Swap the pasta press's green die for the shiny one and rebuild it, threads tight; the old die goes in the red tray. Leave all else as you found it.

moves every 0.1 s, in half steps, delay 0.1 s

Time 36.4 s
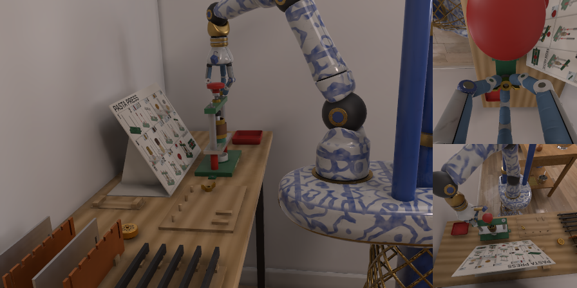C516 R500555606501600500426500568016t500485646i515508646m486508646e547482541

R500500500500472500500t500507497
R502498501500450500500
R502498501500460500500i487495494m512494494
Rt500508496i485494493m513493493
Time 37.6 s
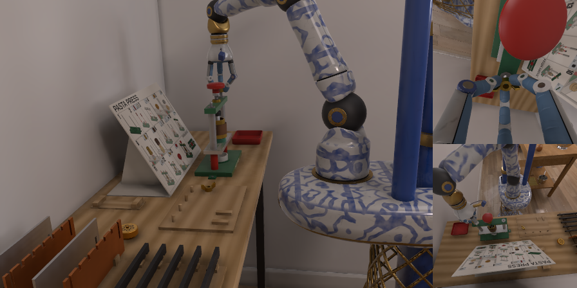C516 R500551606500600500411500546015t500486646i515508646m486508646e548482541

R525480513500490500500
R539508520500486500500
R556540527500482500500
R563564531500480500500
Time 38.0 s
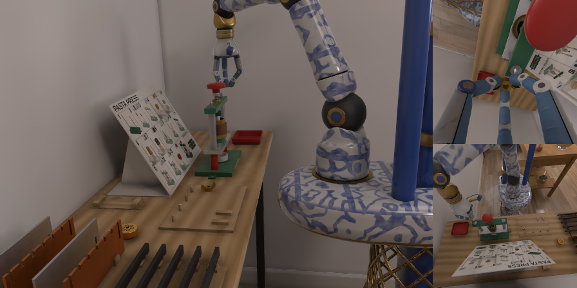C516 R506550609500600500408500538015t500486646i515508646m486508646e550481542

R566578534500480500500t500507497i486496494m513495494
R560584536501480498500t500508496i485495493m514494493
R540590539501480498500t500509495i483494491m516493491e484516530
R514594541500480500500t500510495m517493491e470526541
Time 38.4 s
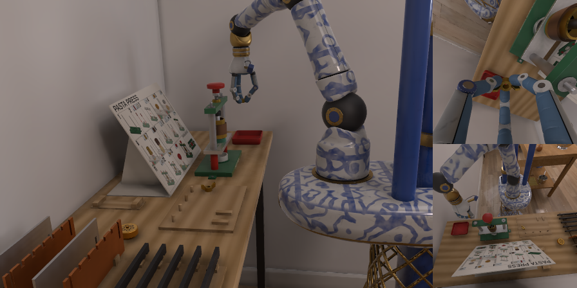C516 R519567616500600500403500524015t500486646i514508646m486508646e553482545

R482592543502480501500
R458588541502480501500t500509496i483493491
R441586539503482499500
R436584536500482500500
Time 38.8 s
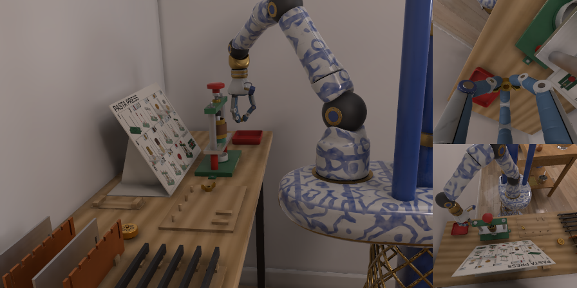C516 R515586625500600499400500509014t500487645i514509646m486508646e545489556

R437582535502482501500
R446580530502482501500
R460570520502486501500
R477554510
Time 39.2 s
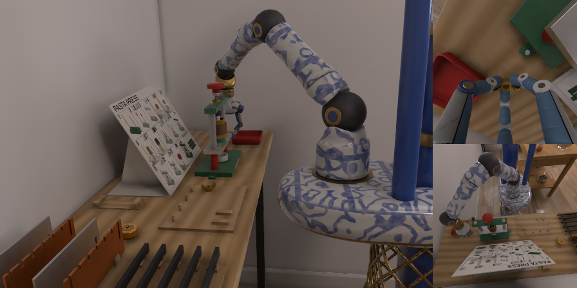C516 R503603632501600499400501496014t500487645i514509646m486508646e535503567

R489536503
R497524501t500507497i484495492m515495492
R500512500t500504498i487496494m513496494
R500506500t500505498
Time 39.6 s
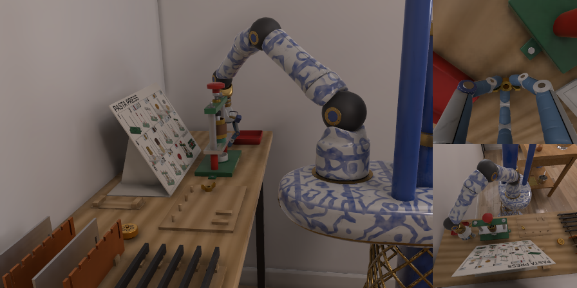C516 R501610633500600500400500495015t500487646i514509646m486508646e533508570

R500506500500498500500t500507497i485495493m515495493
Rt500508496i483495492m516494492
R500506500500500500500t500509495i482494491m517494490
Rt500507497i487495494m513495494
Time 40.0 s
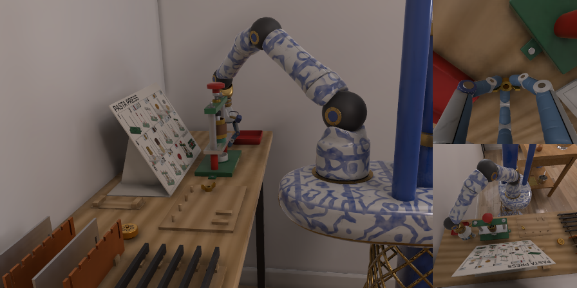C516 R501610633500600500400500494015t500487646i514509646m486508646e533508570

Rt500502499i495498498m505498498
Rt500499500i501500500m499500500
Rt500498500i501501500m499501500
Rt500498500i502501500m498501500
Rt500497500i502502500m498501500
Rt500492501i506504501m494503501
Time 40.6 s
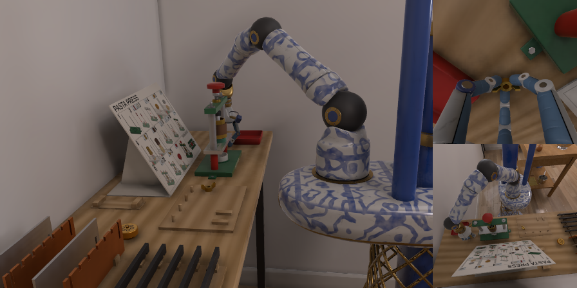C516 R501610633500600500400500494017t500485645i516509645m485509645e533508570

Rt500485501i511507501m489506501
Rt500483502i513508502m488507502
Rt500485502i513508502m488507502
R498502499t500489502i510506502m490506501
